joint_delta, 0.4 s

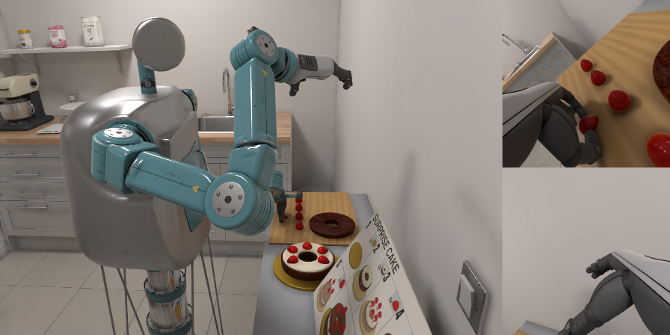R joints 80 31 -30 121 63 -87 86, 446 -57 560, 15 77 -62, 98 -3 20, 96, tips 15 -12 123, 21 106 124, 4 106 125. L joints 1 11 -11 106 -28 -106 95, 352 334 4, 5 0 -100, 0 -100 0, 13, tips 17 -27 106, 18 -66 108, 7 -43 67. Torso joints 442. Base. Camera 381 -948 716, -10 93 -37, 100 9 -4

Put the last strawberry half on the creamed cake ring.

L505512489564501459447496t500498499i500503499m500499497
